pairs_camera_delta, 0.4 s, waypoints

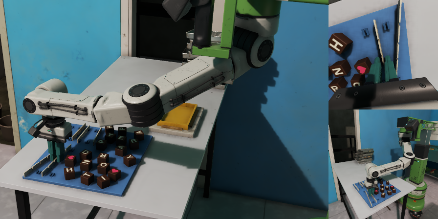R -345 152 1419, -4 90 44, -95 -17 26, 13. Base. Camera 811, 4 -89 -45

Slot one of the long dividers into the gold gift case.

position x=+0 y=+0 z=+0 grip=-13 | base forward=+0 left=+0 turn_left=+0.0
